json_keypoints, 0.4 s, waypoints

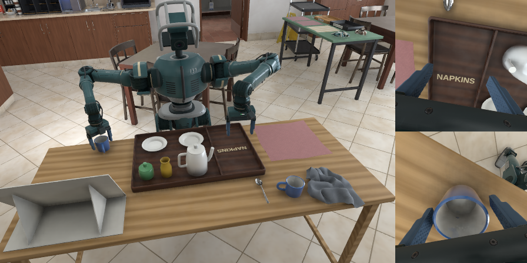R 221 -462 39, 1 0 -100, -64 77 -1, 94. L 500 207 200, -1 0 -100, -8 -100 0, 93. Base. Camera 1436 -107 863, -82 11 -56, 16 99 -4
{"right": {"points": [219.9, -461.6, 158.9, 257.7, -505.6, 39.5, 184.8, -418.5, 38.3]}, "left": {"points": [501.7, 207.0, 319.7, 495.6, 150.9, 199.7, 505.2, 263.6, 199.8]}, "base": [0.0, 0.0, 0.000]}

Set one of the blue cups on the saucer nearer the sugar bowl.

{"right": {"points": [220.1, -461.6, 158.8, 254.2, -501.0, 39.3, 188.5, -423.3, 38.3]}, "left": {"points": [501.7, 207.1, 319.8, 495.7, 150.9, 199.8, 505.2, 263.7, 199.9]}, "base": [-0.2, 0.0, 0.000]}
